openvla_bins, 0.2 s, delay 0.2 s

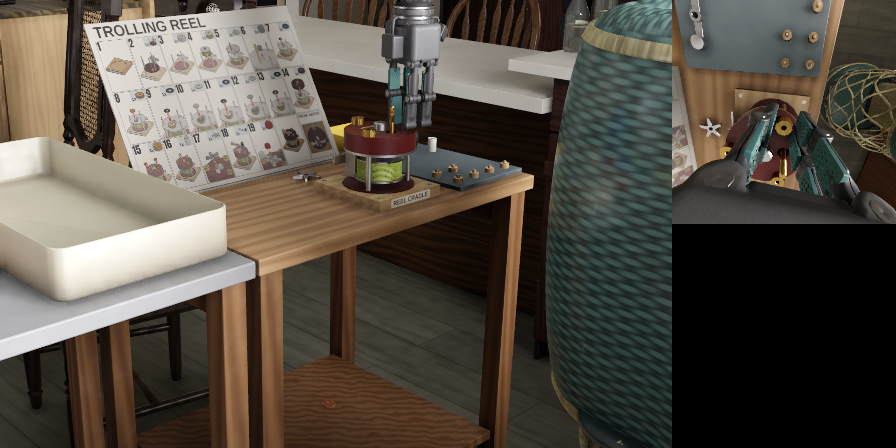R 118 -177 1571, -1 95 32, 54 28 -79, 27. Camera 473, 1 -95 -33

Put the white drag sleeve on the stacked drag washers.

122 109 123 128 117 124 68
